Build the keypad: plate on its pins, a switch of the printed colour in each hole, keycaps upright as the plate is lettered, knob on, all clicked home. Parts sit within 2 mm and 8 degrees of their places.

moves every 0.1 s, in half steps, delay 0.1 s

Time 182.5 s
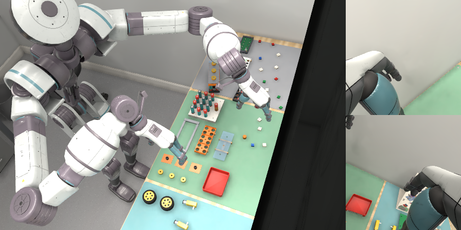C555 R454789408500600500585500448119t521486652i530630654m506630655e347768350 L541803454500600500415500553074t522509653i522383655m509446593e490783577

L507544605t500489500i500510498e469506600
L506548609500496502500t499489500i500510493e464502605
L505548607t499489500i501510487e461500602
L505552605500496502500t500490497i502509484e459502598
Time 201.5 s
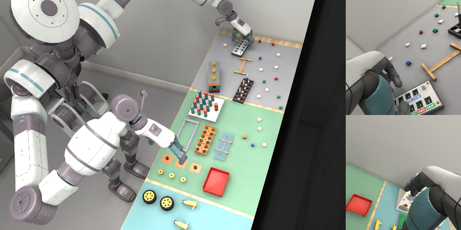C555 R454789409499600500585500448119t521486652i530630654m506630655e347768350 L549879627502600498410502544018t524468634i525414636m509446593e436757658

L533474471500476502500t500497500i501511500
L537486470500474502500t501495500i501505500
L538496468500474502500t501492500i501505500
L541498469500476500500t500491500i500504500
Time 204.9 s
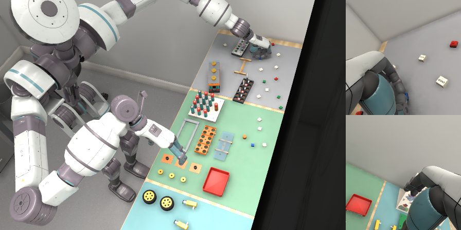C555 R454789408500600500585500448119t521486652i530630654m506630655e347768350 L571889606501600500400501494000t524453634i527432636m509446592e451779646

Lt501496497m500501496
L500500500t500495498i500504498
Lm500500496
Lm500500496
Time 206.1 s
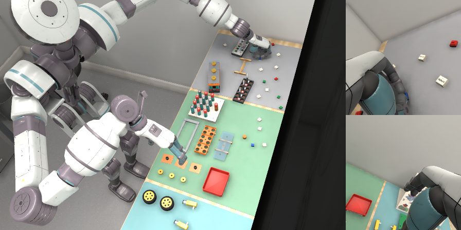C555 R454789408499600500585500448119t521486652i530630654m506630655e347769350 L571889606500600500400500494000t524453633i527432636m509445584e451779646

hold
L498480502
L497460505500496500500
L489442517500478500500
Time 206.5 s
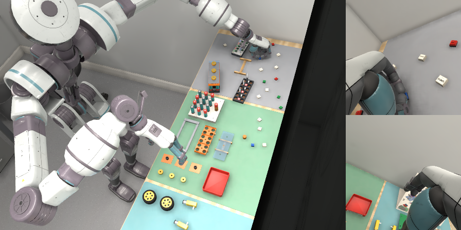C555 R454790408499600500585500448119t521486652i530630654m506630655e347769350 L570888606500600500400500494000t524453633i527432636m509446584e451778647

L475442529500458502500
L467450548500444502500
L459466557500438500500
L454482563500436500500t500497498
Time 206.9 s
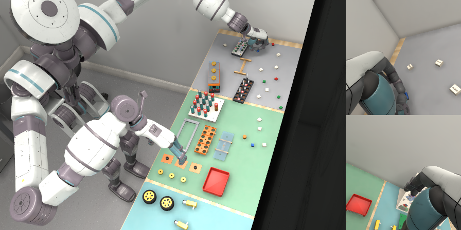C555 R454789408499600500585500448119t521486652i530630654m506630655e347768350 L566876612500600499405500469000t524453633i527432636m509446584e447770651

L452492567500436502500t500496498i500503499m500499499
L452500567500436502500m500499498
L452506567502436502500i501504498m500500497
L454516564502438502500m500500496
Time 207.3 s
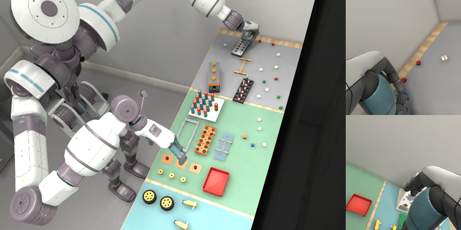C555 R454789408499600500585500448119t521486652i530630654m506630655e347769350 L558874623501600499424500435000t524453633i527432636m509445584e444764653

L457524562501444504500t501496498i501505498
L468532545501462504500m500499498
L481534528500482502500
L490526512
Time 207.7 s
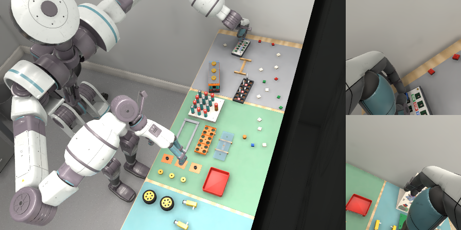C555 R454789408500600500585500448119t521486652i530630654m506630655e347768350 L548878637501600499459499409000t524453633i527432636m509445580e444765653

Lt501497499i501503498
Lm500501502
Lt500498499m500501504
Lm500501504
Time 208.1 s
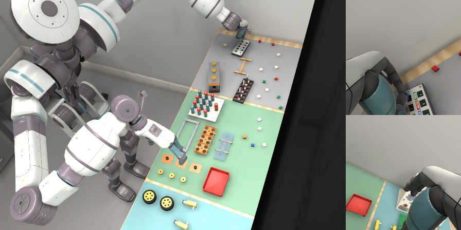C555 R454789408500600500585500448119t521486652i530630654m506630655e347768350 L547881639500600499461499408000t524453633i528432636m509445580e444766653

L501506504502496500500i500502499m500500503
L503512505502490502500
L503514504
L502510502
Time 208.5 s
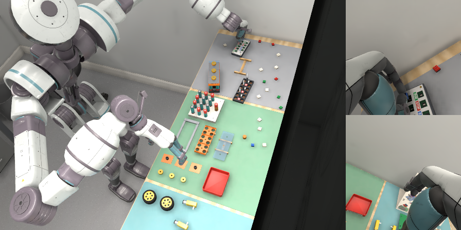C555 R454789408500600500585500448119t521486652i530630654m506630655e347768350 L547882639500600500464500407000t524453634i528432636m509445584e445767652

L500508502
L498510500
L498512500
L500512500
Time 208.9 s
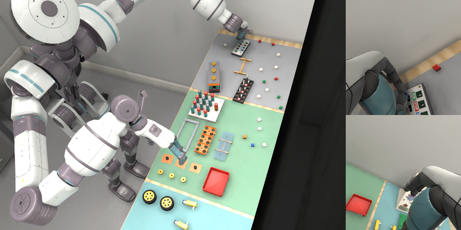C555 R454789408499600500585500448119t521486652i530630654m506630655e347768350 L548884640500600500465500406000t524453634i528432636m509445584e446769652

L502508500
Lt501497499m500500501
L500502500
hold
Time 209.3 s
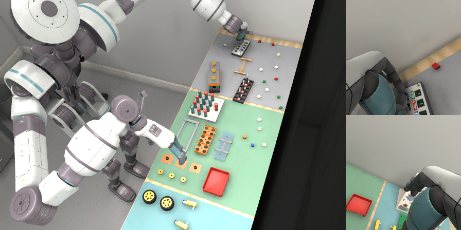C555 R454789408500600500585500448119t521486652i530630654m506630655e347768350 L547885640500600500465500406000t524453633i528433636m509445584e446770651

Lt501495498i500504498
L500508500t501490495i501509495m500500499
L500516500t503485492i503514492m500500498
L500524500t504481489i504517489m500500497
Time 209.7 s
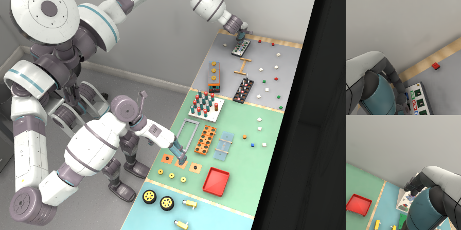C555 R454789408500600500585500448119t521486652i530630654m506630655e347768350 L547886640500600500465500406000t524453633i527432636m509445584e446770651

L500532500m500500496
L500532500t503481490
L500530500500500502500m500499497
hold
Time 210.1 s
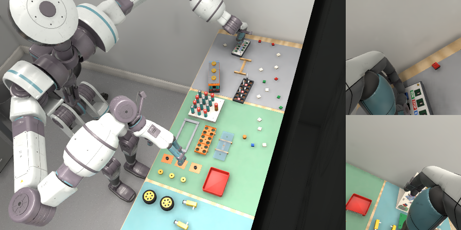C555 R453789408500600500585500448119t521486652i530630654m506630655e347769350 L547886640501600500465501406000t524453633i528432635m509445580e446771651

hold
L502514500t503485493i503513493
L502500500t501495498i501505498
L502498500t500501500i500500499
L502496500t500500499i500501500
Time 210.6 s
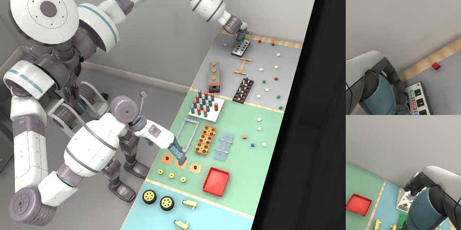C555 R454790408499600500585500448119t521486652i530630654m506630655e347769350 L547886640500600501465501406000t524453633i528433635m509444579e446770651

L499480496i500499500
L500462490t500501500
L507448464500498500500t500501500i500498499m500501503
L514450436i499497500m500501507
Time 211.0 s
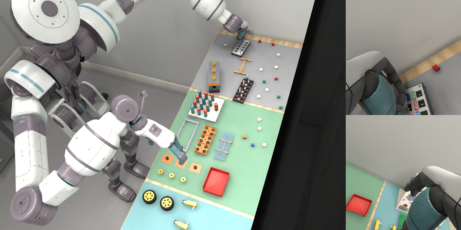C555 R454789408500600500585500448119t521486652i530630654m506630655e347768350 L548882639500600501465501406000t524454633i528432635m509444579e445768652

L522460408500496500500m500500507
L526474395500494500500m500500508
L528488386500492500500m500500503e542556457
L528494386500494502500m500500503
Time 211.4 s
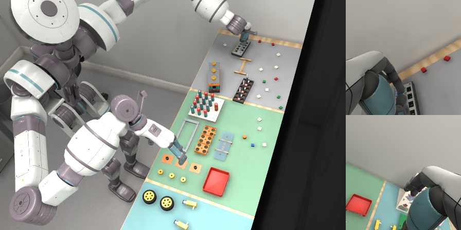C555 R454789408499600500585500448119t521486652i530630654m506630655e347768350 L551873622501600500468500405000t524455633i527429635m509445587e449773649

L527496384500494502500t500500501m500500503
L524502387500494500500
L526504387500492500500
L528504386500494500500m500500502
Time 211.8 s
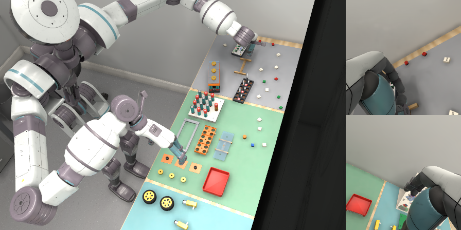C555 R454789408499600500585500448119t521486652i530630654m506630655e347768350 L557872599500600500472500404000t524455633i527429635m509445591e459785637

L527508384500494500500
L526516389500494500500e546548415
L524530397500494500500e542544414
L521540412500496498500
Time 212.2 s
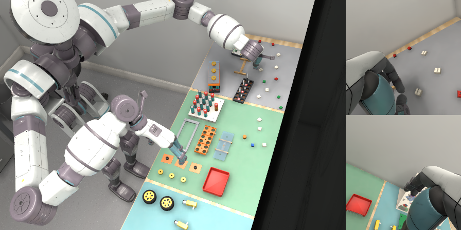C555 R454789408499600500585500448119t521486652i530630654m506630655e347768350 L562873578500600500476500403000t524455634i527429635m509445593e468797621

L512544440500498498500
L505542473
L501526494
hold
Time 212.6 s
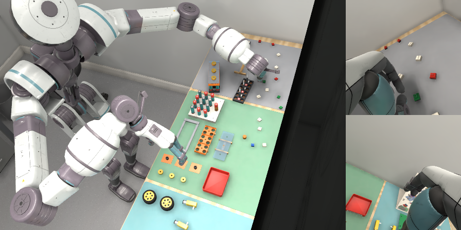C555 R454790408499600500585500448119t521486652i530630654m506630655e347769350 L565882562500600500479500402000t524455634i527429635m509445593e473804608

L500500500
hold
L502504498
L514512497500498500500
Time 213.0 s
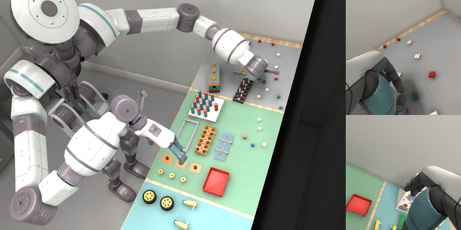C555 R454789409500600500585500448119t521486652i530630654m506630655e347768350 L565883562500600500479500402000t524455634i527429635m509445593e473805608

L524522497
L522528498
L514526497502500502500
L506516501
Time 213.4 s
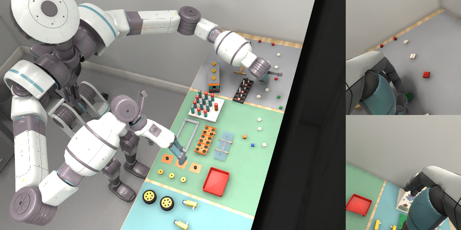C555 R454789408500600500585500448119t521486652i530630654m506630655e347769350 L568886561500600499480500402000t524455634i527429635m509445593e474807604

hold
L498500500500500498500
Lt500498500i500501501
Lt500495500i500504501
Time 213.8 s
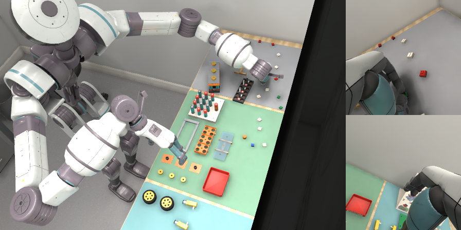C555 R454789408500600500585500448119t521486652i530630654m506630655e347768350 L570889561500600500480500402000t524455634i527429635m509445593e474808602

Li500505500
Lt501500500i500502500
Lt501498498i500502498m500500499
Lt501496497i501503498m500501496
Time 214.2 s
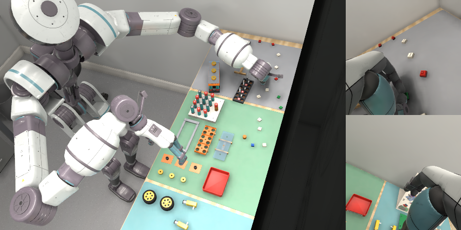C555 R454789408499600500585500448119t521486652i530630654m506630655e347769350 L570889561500600500480500402000t524452634i527432636m509445593e474808602

hold
Li501504498m500500496
Lt500497498i500502499m500500496
Lt500498499m500500496
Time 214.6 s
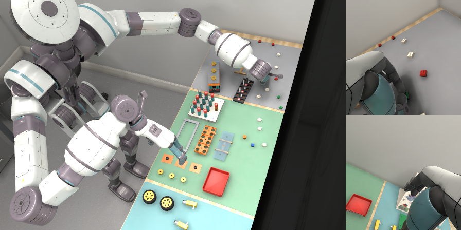C555 R454789408499600500585500448119t521486652i530630654m506630655e347769350 L569889561500600500480500402000t524453634i528432635m509446589e474808602

Lm500500497
hold
hold
L500484502
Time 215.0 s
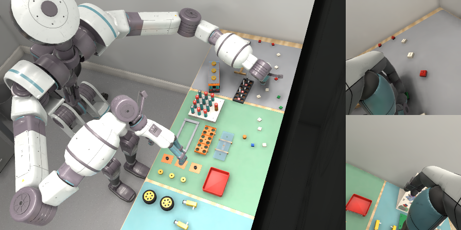C555 R454789408499600500585500448119t521486652i530630654m506630655e347769350 L569889561500600500480500402000t524453634i527432635m509446585e474808602

L499464506
L495444527500502500500e495466538
L488438553500504500500
L482444581500506500500
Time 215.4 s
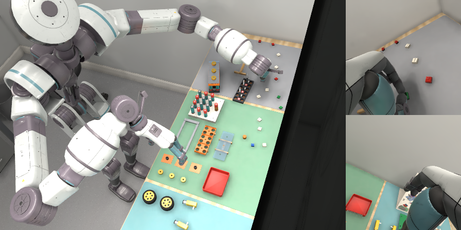C555 R454789408499600500585500448119t521486652i530630654m506630655e347768350 L569881564500600501479501402000t524453634i527432635m509446585e474805606

L477462599498508502500
L475476609498508502500
L478484611500508500500
L477492609500510500500
